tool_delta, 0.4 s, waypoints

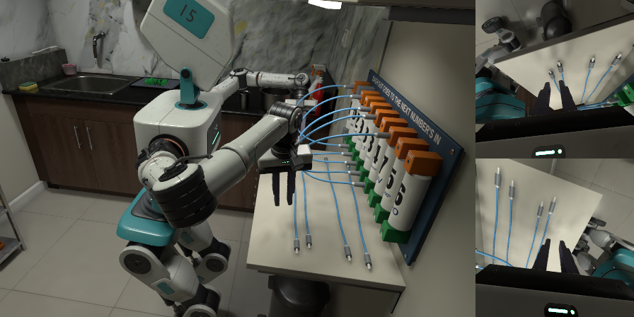R 145 486 655, 12 98 15, -99 13 -3, 23. L 266 510 1110, -11 75 -65, 96 -8 -26, 23. Base. Camera 582, 2 48 88, 100 -4 0

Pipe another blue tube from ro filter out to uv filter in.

R582471540490495523500 L500494527499483486500 B500500500
